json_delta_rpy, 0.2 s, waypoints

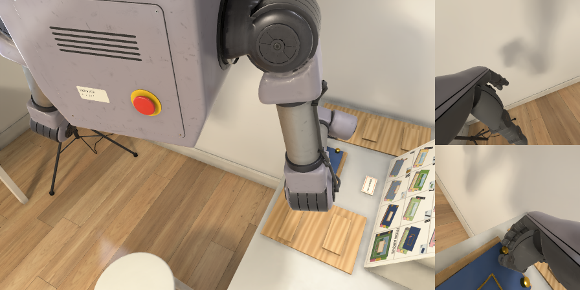R 435 -340 782, 5 0 -100, 97 24 5, 17, tips 15 30 124, 22 62 125, 5 63 125, -11 40 66, -27 38 59. L 487 385 893, 0 0 -100, -100 0 0, 96, tips 15 12 123, 26 -105 124, 5 -106 125, -16 -106 122, -40 -102 103. Base. Camera -405 -270 1619, 65 23 -73, 29 -96 -5

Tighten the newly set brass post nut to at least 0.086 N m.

{"right": {"position": {"x": 0.0, "y": 0.1, "z": -1.0}, "rotation": {"roll": 0.5, "pitch": 0.1, "yaw": 0.5}, "grip": 0.09, "thumb": {"thumb_x": 1.0, "thumb_y": 10.0, "thumb_z": -2.0}, "index": {"index_x": 0.0, "index_y": -3.0, "index_z": -1.0}, "middle": {"middle_x": 0.0, "middle_y": -3.0, "middle_z": -1.0}, "ring": {"ring_x": 0.0, "ring_y": 0.0, "ring_z": -2.0}, "little": {"little_x": 0.0, "little_y": 0.0, "little_z": -2.0}}, "left": {"position": {"x": -0.1, "y": 0.5, "z": 0.2}, "thumb": {"thumb_x": 0.0, "thumb_y": -0.1, "thumb_z": 0.0}, "index": {"index_x": 0.0, "index_y": 0.1, "index_z": 0.0}, "middle": {"middle_x": 0.0, "middle_y": 0.1, "middle_z": 0.0}}, "base": {"forward": 0.2, "left": 0.1, "turn_left": 0.0}}
